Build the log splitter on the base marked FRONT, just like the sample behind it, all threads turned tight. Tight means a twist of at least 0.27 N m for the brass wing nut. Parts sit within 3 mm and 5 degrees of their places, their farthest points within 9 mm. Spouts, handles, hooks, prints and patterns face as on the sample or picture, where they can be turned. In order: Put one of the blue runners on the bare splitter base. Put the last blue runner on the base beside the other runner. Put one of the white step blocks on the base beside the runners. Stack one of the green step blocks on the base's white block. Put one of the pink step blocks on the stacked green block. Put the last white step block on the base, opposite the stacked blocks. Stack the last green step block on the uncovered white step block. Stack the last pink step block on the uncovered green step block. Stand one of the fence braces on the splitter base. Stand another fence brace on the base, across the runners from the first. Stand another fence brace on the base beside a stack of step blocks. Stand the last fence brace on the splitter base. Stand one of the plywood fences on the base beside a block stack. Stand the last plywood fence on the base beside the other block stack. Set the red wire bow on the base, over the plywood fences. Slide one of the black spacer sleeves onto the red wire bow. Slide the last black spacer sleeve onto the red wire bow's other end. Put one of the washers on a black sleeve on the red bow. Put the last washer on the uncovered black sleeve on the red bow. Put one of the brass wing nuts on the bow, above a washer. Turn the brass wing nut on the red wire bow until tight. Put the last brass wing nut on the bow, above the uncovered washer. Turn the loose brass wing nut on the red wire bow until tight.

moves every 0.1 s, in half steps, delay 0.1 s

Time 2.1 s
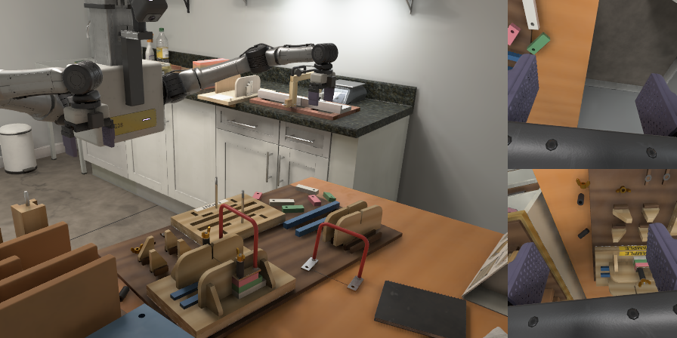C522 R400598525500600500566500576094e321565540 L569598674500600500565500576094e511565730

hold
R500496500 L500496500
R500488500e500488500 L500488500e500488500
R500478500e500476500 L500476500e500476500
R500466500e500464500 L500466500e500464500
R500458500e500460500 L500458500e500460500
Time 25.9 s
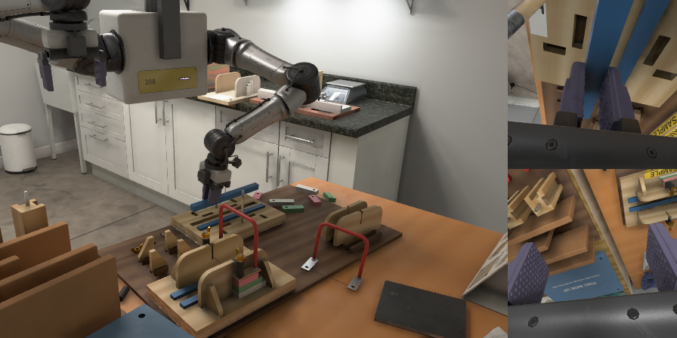C522 R410550484500600500581500559094e336517517 L472654564485599503565512425017e541569599

L501522499
L501506501
L501500501501500499500
hold
hold
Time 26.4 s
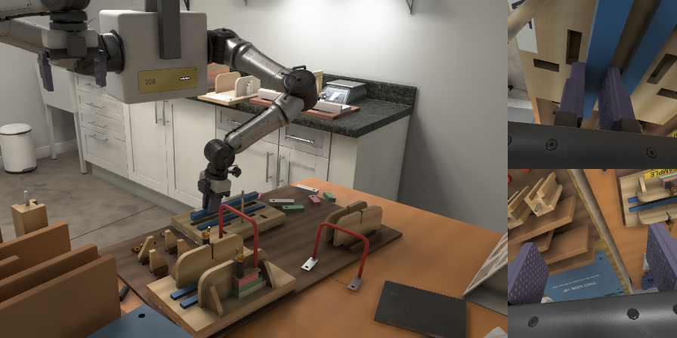C522 R410550484500600500581500559094e336517517 L472658565485599503565512425017e540572599

L499502499
L499508499
L499512499
L500510497
L500508494
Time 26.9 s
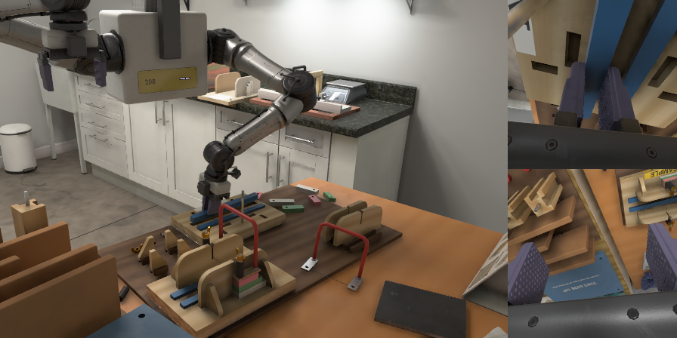C522 R410550484500600500581500559094e336517517 L472660564485599503565512425017e539573599

L498508493
L498508496497500497500
L500508500491500495500
L500508503488500492500
L500508503486500492500e497500497
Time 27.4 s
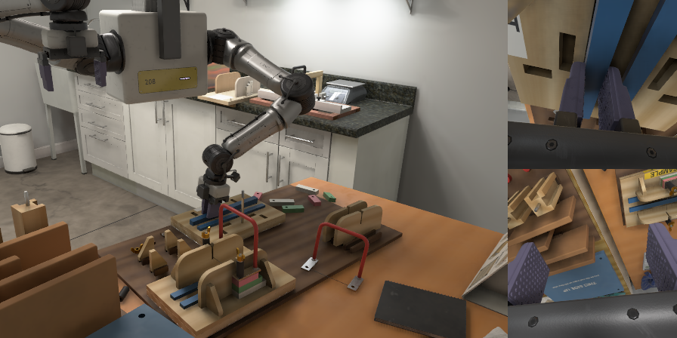C522 R410550484500600500581500559094e336517517 L472662563488599499565508424017e538574598

L500510503488500495500
L502510504494500497500
L502510504
hold
L502506504
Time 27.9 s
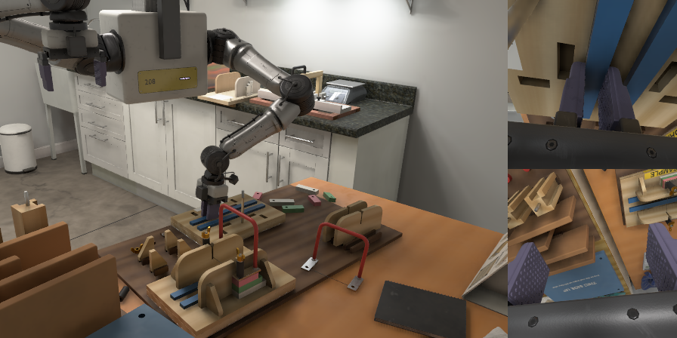C522 R410550484500600500581500559094e336517517 L471664564491599492565500424017e538575599

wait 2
L502504504503500500510
L502500504503500500509
hold
L502500504501500499500
hold
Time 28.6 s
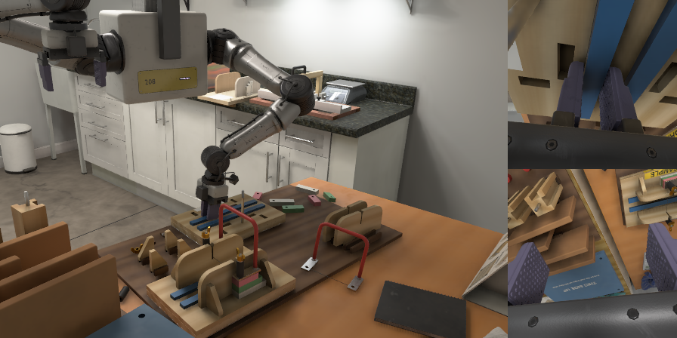C522 R410550485500600500581500559094e336517517 L472664564491599493565501424027e538575599

hold
hold
hold
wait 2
L500478500
L500452500
